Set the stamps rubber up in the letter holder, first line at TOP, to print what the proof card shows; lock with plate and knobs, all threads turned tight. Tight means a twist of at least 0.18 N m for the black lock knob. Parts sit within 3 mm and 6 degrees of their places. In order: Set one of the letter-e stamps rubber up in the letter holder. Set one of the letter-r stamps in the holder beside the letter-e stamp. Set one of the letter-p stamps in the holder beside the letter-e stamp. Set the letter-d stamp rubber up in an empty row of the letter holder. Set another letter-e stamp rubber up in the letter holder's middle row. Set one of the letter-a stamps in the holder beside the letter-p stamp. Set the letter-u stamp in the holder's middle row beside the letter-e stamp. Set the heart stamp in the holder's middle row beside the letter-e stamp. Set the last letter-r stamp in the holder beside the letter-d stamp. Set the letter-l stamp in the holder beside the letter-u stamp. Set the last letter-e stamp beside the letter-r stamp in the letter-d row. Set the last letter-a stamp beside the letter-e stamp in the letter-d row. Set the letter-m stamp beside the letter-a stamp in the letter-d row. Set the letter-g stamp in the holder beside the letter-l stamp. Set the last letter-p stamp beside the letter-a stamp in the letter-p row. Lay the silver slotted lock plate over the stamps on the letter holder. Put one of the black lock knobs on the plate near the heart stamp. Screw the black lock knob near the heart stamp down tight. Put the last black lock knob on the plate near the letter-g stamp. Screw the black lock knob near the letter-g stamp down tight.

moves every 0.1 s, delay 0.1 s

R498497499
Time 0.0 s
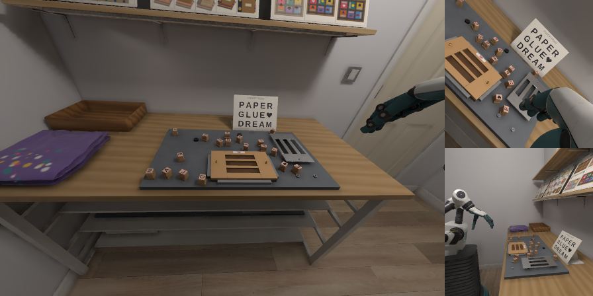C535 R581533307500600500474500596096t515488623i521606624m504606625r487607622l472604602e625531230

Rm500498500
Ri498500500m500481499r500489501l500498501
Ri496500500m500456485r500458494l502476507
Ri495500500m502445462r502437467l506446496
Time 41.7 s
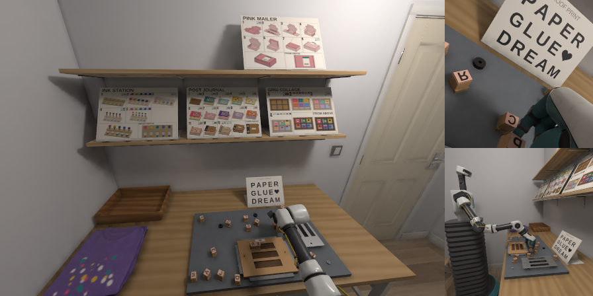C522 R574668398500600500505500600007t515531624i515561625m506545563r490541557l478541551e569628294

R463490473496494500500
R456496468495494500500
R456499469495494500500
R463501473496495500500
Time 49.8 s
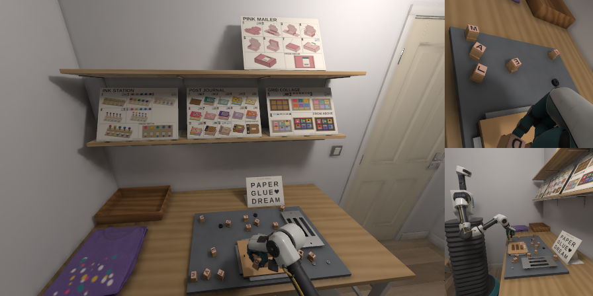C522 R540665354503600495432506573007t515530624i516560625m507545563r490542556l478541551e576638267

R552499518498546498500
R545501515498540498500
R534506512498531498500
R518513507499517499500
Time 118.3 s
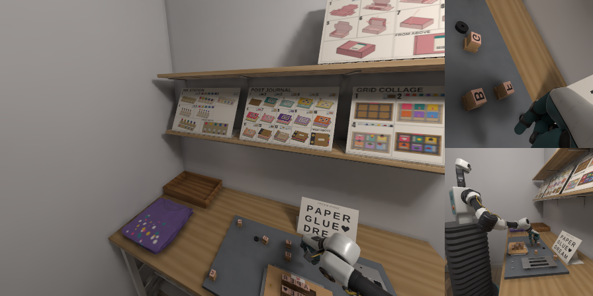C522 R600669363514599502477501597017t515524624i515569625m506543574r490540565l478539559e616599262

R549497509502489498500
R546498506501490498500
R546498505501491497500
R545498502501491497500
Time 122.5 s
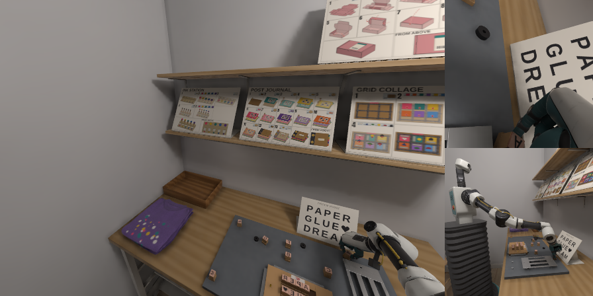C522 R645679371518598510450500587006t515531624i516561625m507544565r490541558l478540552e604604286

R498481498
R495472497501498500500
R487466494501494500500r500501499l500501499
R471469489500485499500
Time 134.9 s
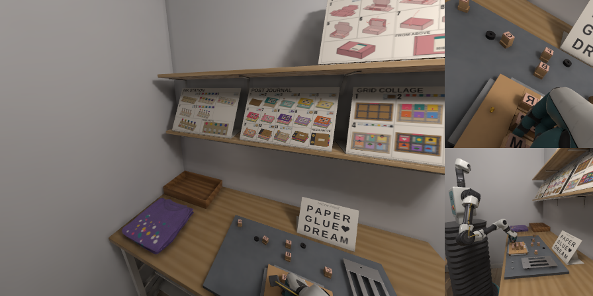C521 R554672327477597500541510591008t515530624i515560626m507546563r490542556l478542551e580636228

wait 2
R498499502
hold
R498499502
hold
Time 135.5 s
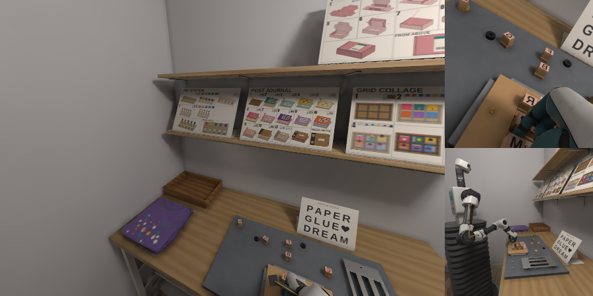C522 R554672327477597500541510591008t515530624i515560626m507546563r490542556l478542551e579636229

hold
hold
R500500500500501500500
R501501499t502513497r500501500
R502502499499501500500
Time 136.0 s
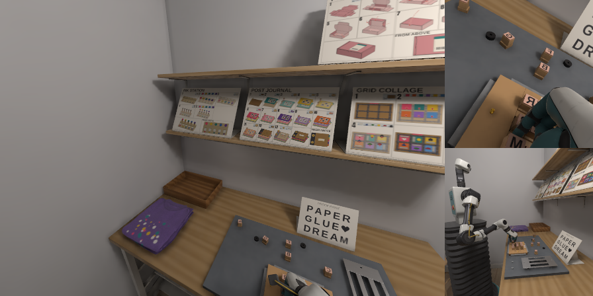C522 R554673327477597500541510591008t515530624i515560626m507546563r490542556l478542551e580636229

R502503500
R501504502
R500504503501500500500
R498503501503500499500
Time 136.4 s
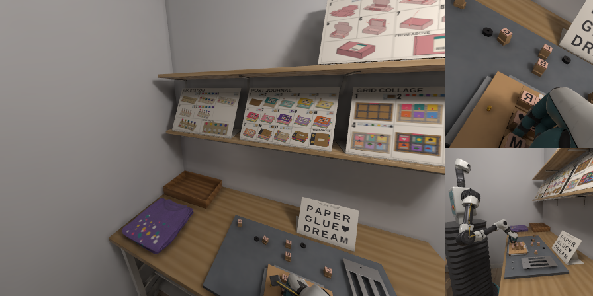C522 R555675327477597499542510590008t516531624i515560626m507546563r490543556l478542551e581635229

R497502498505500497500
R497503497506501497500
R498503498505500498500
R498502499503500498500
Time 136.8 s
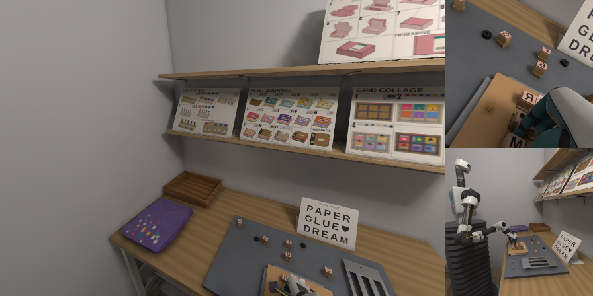C521 R555676327480598507543503590008t516531624i515560626m507546563r490543556l478542551e576636223

R499500500501500499500
hold
hold
Rt501510497i501490497
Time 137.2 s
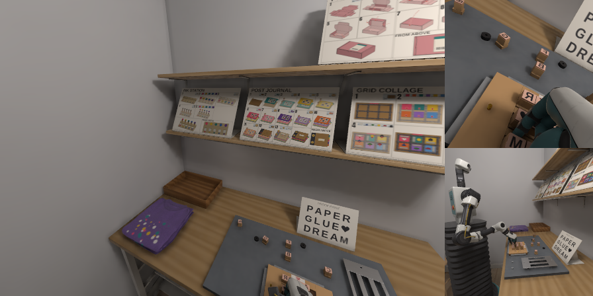C522 R555677327481598508542501591007t516531624i515560626m507546563r490543556l478542551e575636223

Rt500503499i500497499
Rt500499500i500501500
Rt500497500i500503500
Rt500495500i499505500
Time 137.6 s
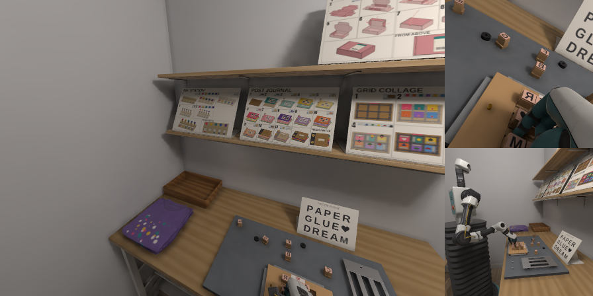C521 R555677327481598508542501591010t515529624i515562626m507546563r490543556l478542551e575636223

R498496501
R498489501t500499500i499504500m500500502r500499501l500499501
R498483503t500498500i500504500m500498503r500498503l500498503
R498482513499502498500t500499500m500499503r500497504l500499503
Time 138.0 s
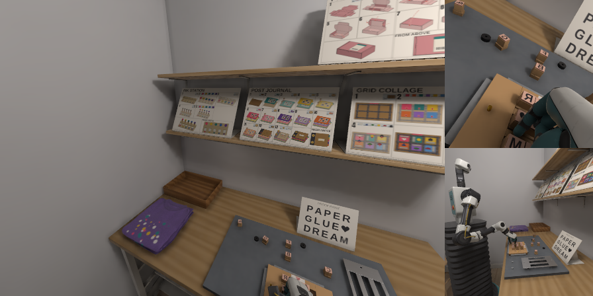C521 R555674327481598508542501591016t515526624i515567626m507545564r490543556l478542551e576636224

R497484525498504496500m500499507r500499506l501497504
R496491541496506493500m500500505l501499505
R494497553495508491500r500500503
R493499561494509490500m500500502r500500502l500501503
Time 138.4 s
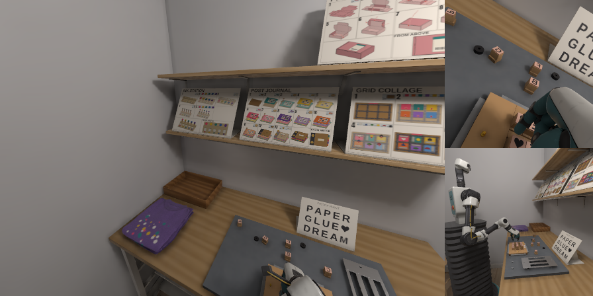C521 R554669340489599506549501587017t515525624i515570626m507544570r490541563l478539557e561645244

R493499563494509489500m499500502r500500502l500500502
R494498563493509489500r500500502
R495498562493509490500m500500502r500500502
R495498555494508491500m500500502
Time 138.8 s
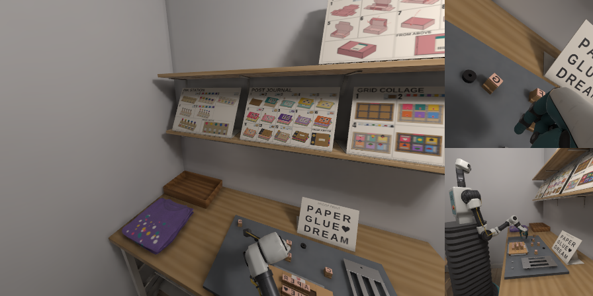C522 R553669366503600496560501580017t515525624i515570626m506544572r490541565l478539559e543643276

R495499549495507492500m500500502
R496499542496506493500
R498498531497505495500m500500501
R499498519498503497500
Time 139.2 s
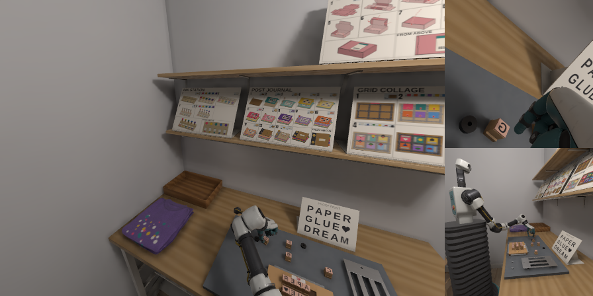C522 R551669386513598487568501573017t515524624i515570626m506543574r490541566l478539559e535631296

R499499508
hold
hold
hold
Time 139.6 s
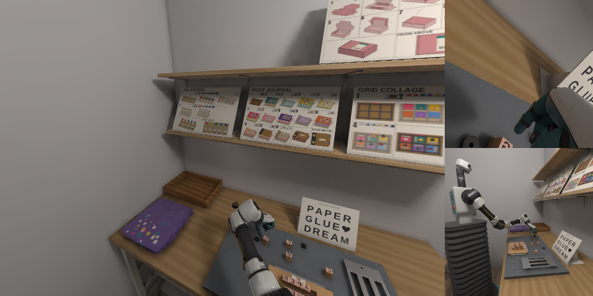C522 R551669389515598485569501572017t515524624i515570626m506543574r490541566l478539559e534629299

R499498499
hold
R500498498
hold
hold
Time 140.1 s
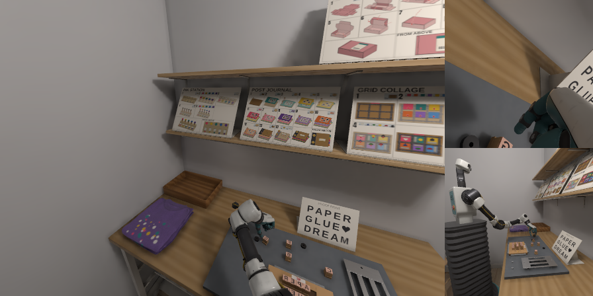C522 R551669389515598485569501572017t515524624i515570626m506543574r490541566l478539559e534629298

hold
R503506498
R507515498
R508519497
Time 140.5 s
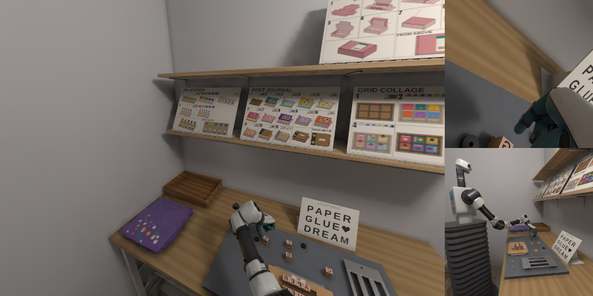C522 R552671389515598485569501572017t515524624i515570626m506543574r490541566l478539559e535630298

R506518497501500499500t500505500i500493500
R503513497
R501507498t500505500i501493500
Rt500504500i501493500
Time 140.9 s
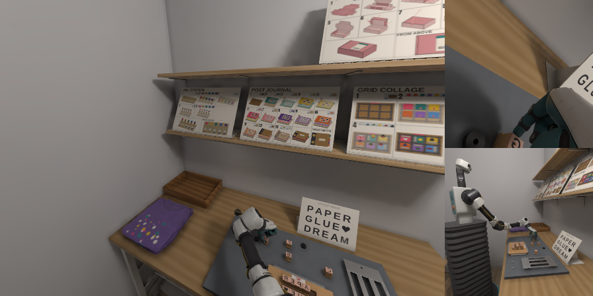C522 R554679388515598486569500572010t515529624i515563626m506543574r490541566l478539559e536631297

Rt500504500i501493500
Rt500502500i500496499
Rt500507498i501492497m500500499r500500499l501500499
Rt501512496i502488495m500500497r500500497l501500497
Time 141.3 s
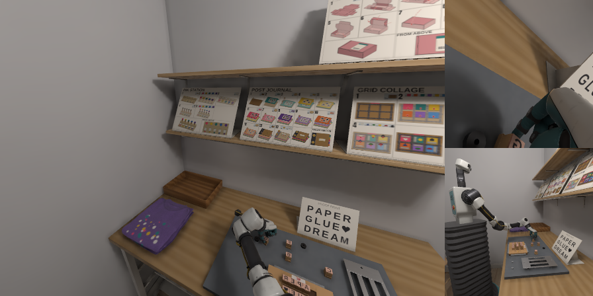C522 R555679388515598486569500572008t515529625i516561626m506543574r490541566l478539559e536631297

Rt501514495i502487495
Rt501515496i502486496m500500497r500500497
R499497499m500500497r500500497l501500498
R499494499m500500497l501501498
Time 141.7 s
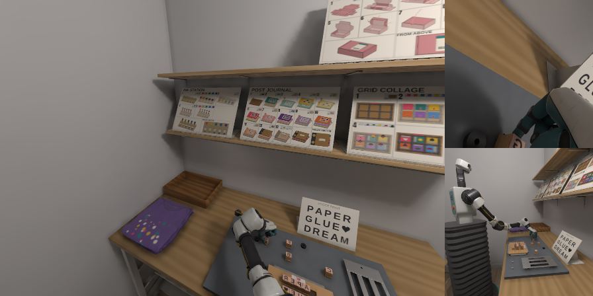C522 R555679388515598486569500572007t515531624i516560626m506544570r490540562l479539556e536631297

R499487499t501513496i502486495m500500497r500500497l500501498
R500479497m500500497r500500497l500500498
R502471493
R505467485499498500500m500500497r500501497l500501498
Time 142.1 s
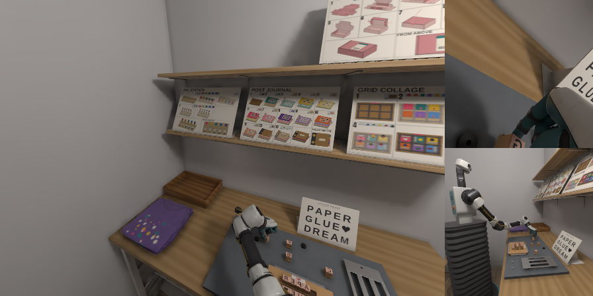C522 R555671387515598486569499572007t515530624i516560626m506544567r491540559l479540553e537632296

R512475470499496501500
R518488456498494502500t502514496m500500497
R522496446498492502500m500501498r499501499l500501499
R523498442498491501500
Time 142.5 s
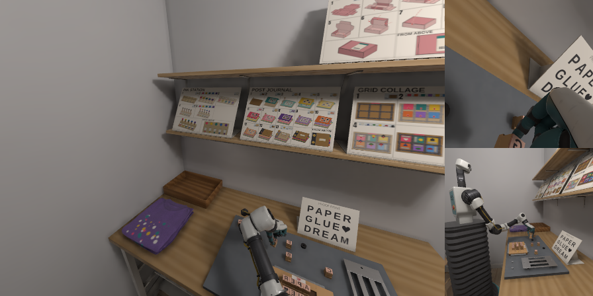C522 R562665371514598486563502578007t515530624i516560626m507544564r490541557l479541552e548640282

R524499440497491501500
R524499440497492501500
R524499441497492501500
R523499443498492502500
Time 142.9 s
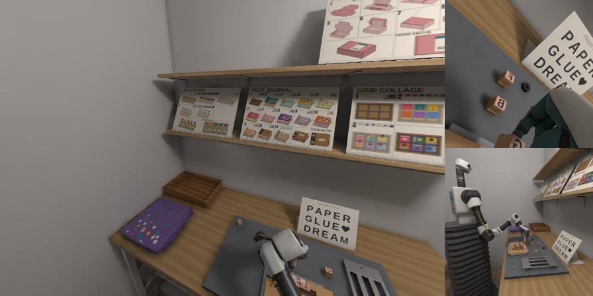C522 R573665346515598485552505585007t515530624i516560626m507545563r490542556l478542551e570642258

R520499450498493502500
R517500458497494501500
R511505469497495501500
R504513483
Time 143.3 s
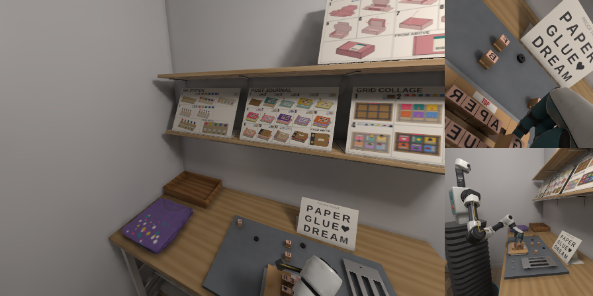C521 R580666328515597483543508590008t515530624i516560626m507545563r490542556l478542551e599624242

R501516493499499500500
R499514499
R498509500
hold
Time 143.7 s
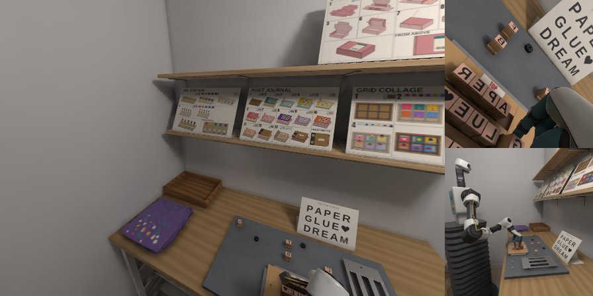C522 R581672325515597483543509590007t515530624i516560626m507545563r490542556l478542551e597626238

hold
hold
R499499501
hold
R498499502
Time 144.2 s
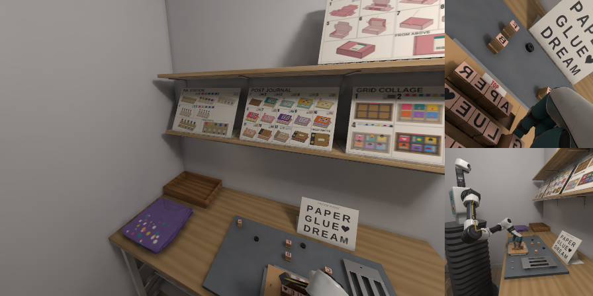C522 R581672326515597483543509590007t515530624i516560626m507545563r490542556l478542551e597626238

hold
hold
hold
R498500502
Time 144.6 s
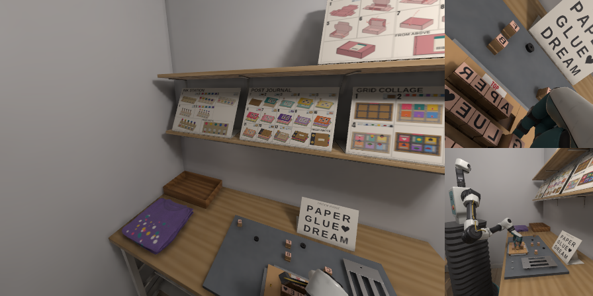C522 R581672326515597483543509590007t515530624i516560626m507545563r490542556l478542551e597626238

R496502502501501500500
R495503502
R495503503
R498503504
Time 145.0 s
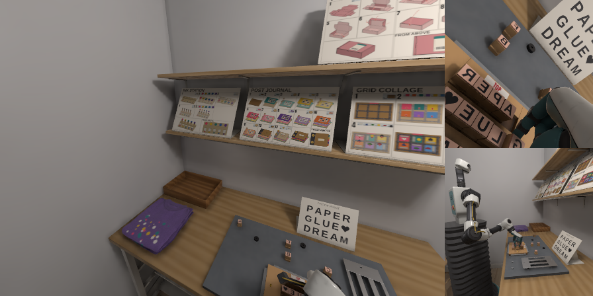C522 R580674327515598484544508590008t515530624i516560626m507545563r490542556l478542551e593630238

R500504503
R499503501502501499500
R498503499505501497500
R497503498506500497500
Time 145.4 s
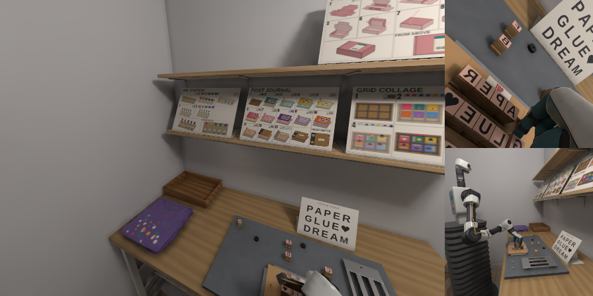C522 R580675327517598487544505590008t515530624i516559626m507545563r490542556l478542551e589632236

R497503497505500497500
R498502498504500498500
hold
R499500501500500500500
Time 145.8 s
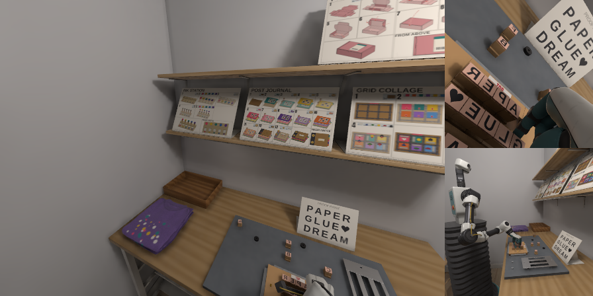C521 R580676327519598492544498590007t515530624i516560626m507545563r490542556l478542551e587633232

hold
Rt502512497i502489497r500501499
Rt501505499i501495499
R498500500t500499500i500501500r500499500
Rt500497500i499503500r500499500
Rt500495500i499504500
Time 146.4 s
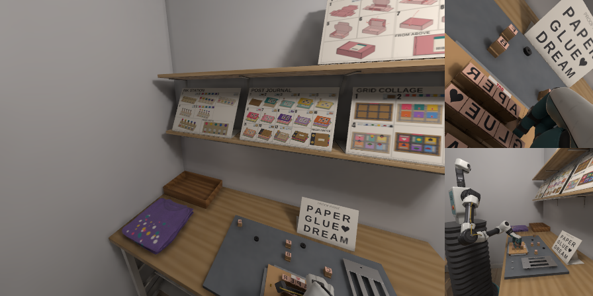C521 R580676327519598492544499590009t515529624i516561626m507545563r490542556l478542551e586633232

R499498500t500495500i499507499m500498503r500499502l500498502
R499497500i500505499m500498504r500499506l501497503
R498494500t500496500m500499508r500499505l500498505
R498489500t500499500
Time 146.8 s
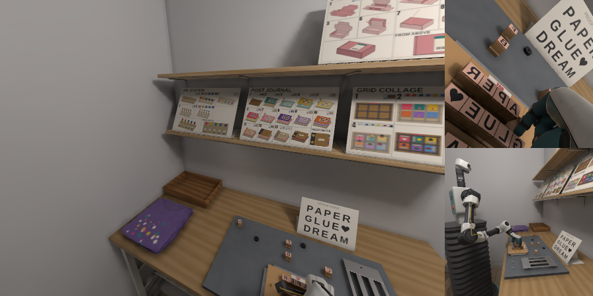C522 R580676326519598492544499590016t515524624i515567625m507543566r490540560l479539554e587633232

R499482501t500502500i500499500r500500502l500500502
R499477501t500503500m500500502r500500502l501500502
R499481500m500500502r500500502
R499488500r500500502
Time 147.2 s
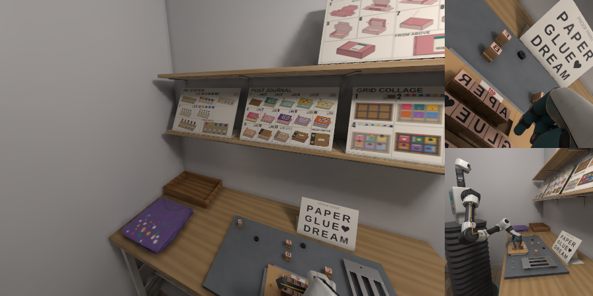C522 R580669326519598492544498590015t515526624i515567625m507543572r490540563l479539557e593629235

R498494501m499500502r500500502l500500502
Rr500500502
Rr500500502
Rm500501501
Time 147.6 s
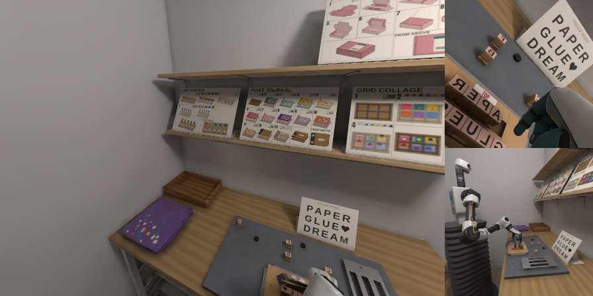C522 R580667326519598492544499590014t515526624i515567625m506543574r490540566l479539559e594628235

hold
B501500502
B501500504
hold
hold
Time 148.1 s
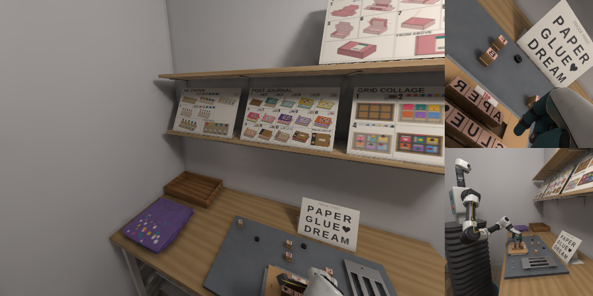C522 R580667326519598492544499590014t515526624i515567625m506544575r490540566l479539559e594628235

hold
R494499507500496499500t500498500i500502500
R488499516499490499500
R479500529499481498500
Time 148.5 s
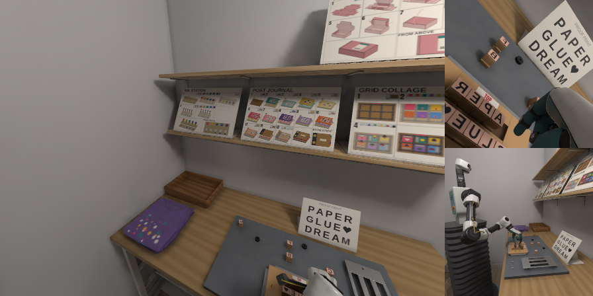C521 R578667329520598493540499592016t515525624i515568625m506544575r490540566l479539559e590631237

R472500541499473497500
R467500548499469497500
R466500550500467496500
R466500551501466496500
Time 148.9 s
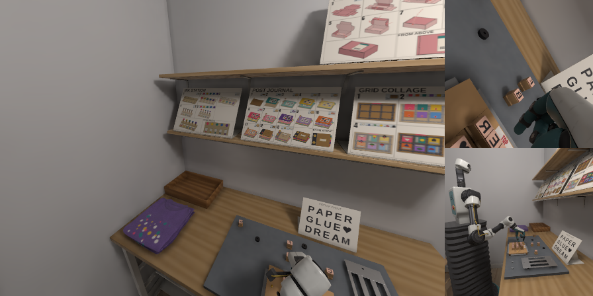C522 R567667346526597500501500600017t515524624i515569625m506544575r490540566l479539559e575641250

R466500551501465497500
R466500551501465497500
R466500551502466497500
R467500550503466497500
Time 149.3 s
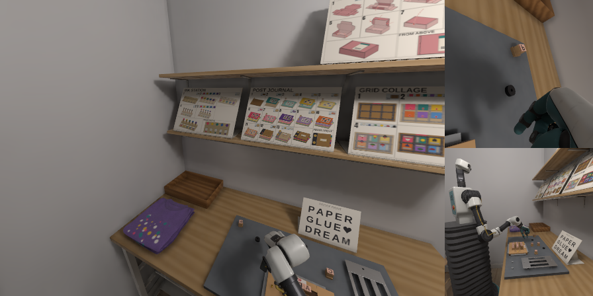C522 R553668368527595515452500588017t515524624i515569625m506544575r490540566l479539559e564642268

R467500550503466498500
R468500549503466498500
R469500548503466498500
R471500544503469499500
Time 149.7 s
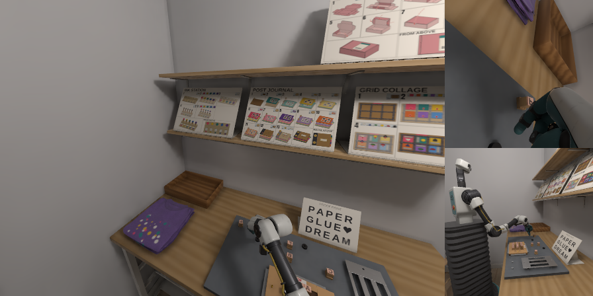C522 R539668390520593530415501553017t515524624i515569625m506544575r490540566l479539559e554635290

R474500540503473500500
R480500531503478500500
R486500521502484500500
R492500510502491500500
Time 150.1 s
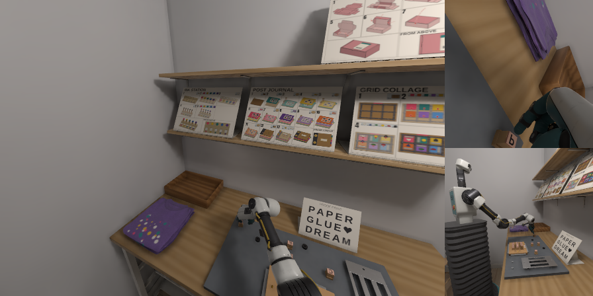C522 R528669406508592539402500519017t515524624i515569625m506544575r490540566l479539559e547621308

R496499503
hold
R500498498500500500500
hold
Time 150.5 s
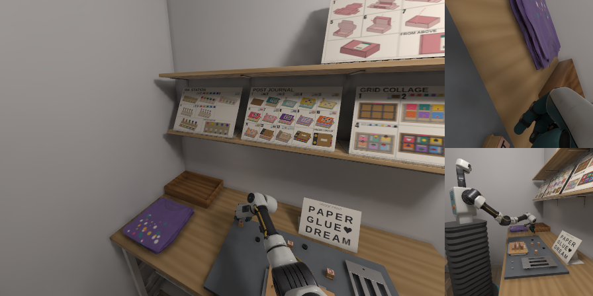C522 R527670408505591541401500514017t515524624i515569625m506544575r490540566l479539559e546620309

R498503502
R496510506
R496515508
R497517508t500501500
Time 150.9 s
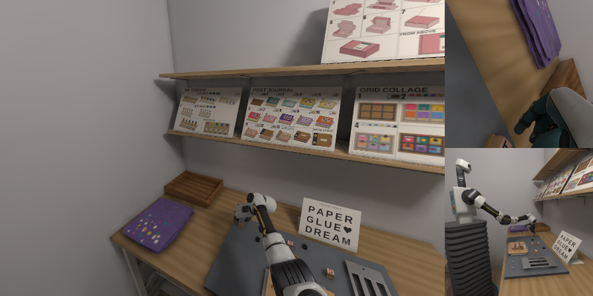C522 R526672410505591540401500513017t515524624i515569625m506544575r490540566l479539559e545617311

R498514506t500505500i499496500
R499507502
R500502500t500505500i500496500
Rt500504500i501495500
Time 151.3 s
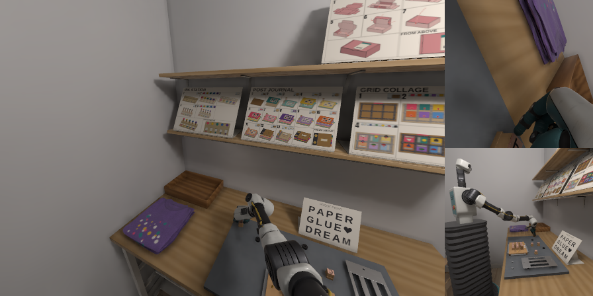C522 R526679413505591540401500513012t515528624i515566625m506544575r490540566l479539559e542608318

R499497498t500504500i501495500
Rt500504500i500495500
Rt500502499i500498499
Rt501507498i501493498m500500498r500500498l500500499
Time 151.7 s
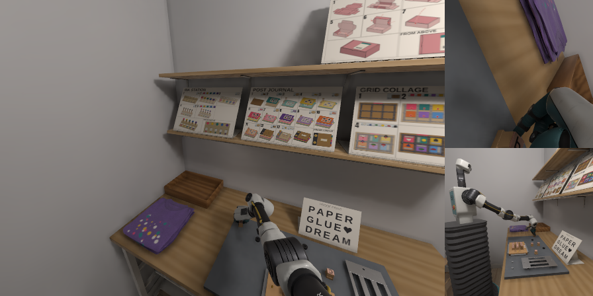C522 R525679413505591540401500513008t515531625i515563626m506544575r490540566l479539559e542607318

Rt501512496i502489496m500500497r500500497l501500497
Rt501513496i502488496
Ri502488496m500500497r500500497l501501497
R499496498m500500497r500500497l501501498
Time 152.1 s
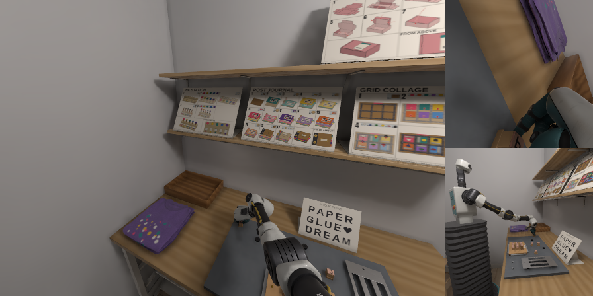C522 R525679413505591540401500513006t515532624i516562625m506544572r490540563l479539557e542607318

R499493498m500500497l500500498
R499487498m500500497r500500497l500500498
R501480497
R503470494500499500500m500500497r500501497l500501498
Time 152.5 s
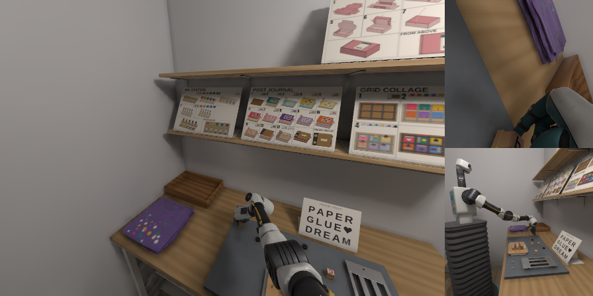C522 R525676413505591540401500513006t515532624i516562625m506544568r490540560l479540554e543611316

R507467487500496500500
R517475476500490499500m500500497r500501498l500501498
R526486464500485499500
R533494456499481499500m500500497r499501499l500501499
